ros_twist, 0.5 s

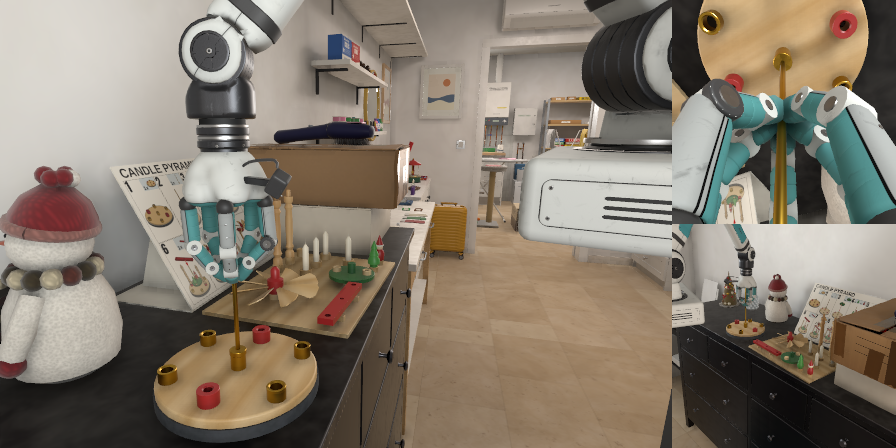R 479 282 1119, -1 0 -100, 91 41 -1, 1, tips 0 -11 143, 8 -4 144, 5 5 143, -5 6 143, -9 -4 144. Base. Camera 113 638 1291, 50 -84 -22, -86 -52 0

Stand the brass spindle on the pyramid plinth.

twist: {linear: {x: 0.000, y: 0.000, z: 0.000}, angular: {x: 0.00, y: 0.00, z: 0.00}}
gripper: {position: 0.009}
thumb: {thumb_x: 0.000, thumb_y: -0.020, thumb_z: 0.005}
index: {index_x: 0.030, index_y: -0.010, index_z: 0.016}
middle: {middle_x: 0.019, middle_y: 0.023, middle_z: 0.014}
ring: {ring_x: -0.019, ring_y: 0.023, ring_z: 0.015}
little: {little_x: -0.029, little_y: -0.012, little_z: 0.016}
cmd_vel: {linear: {x: 0.000, y: 0.000}, angular: {z: 0.000}}
